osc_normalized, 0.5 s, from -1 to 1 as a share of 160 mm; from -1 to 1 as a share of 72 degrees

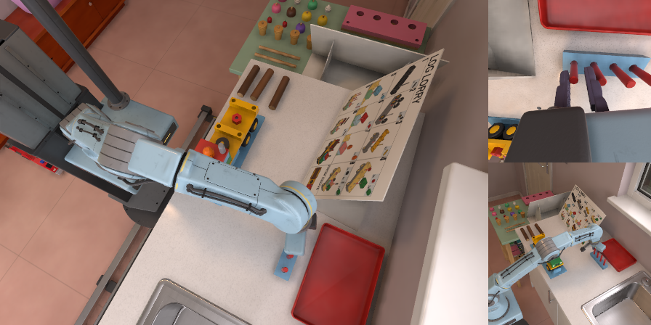R 756 -10 70, 23 6 -97, 26 -97 0, 21. Base. Camera 709 -151 769, -21 32 -92, 90 42 -6

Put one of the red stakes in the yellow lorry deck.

[0.000, 0.000, 0.000, 0.000, 0.000, 0.000, 1.00, 0.000, 0.000, 0.000]
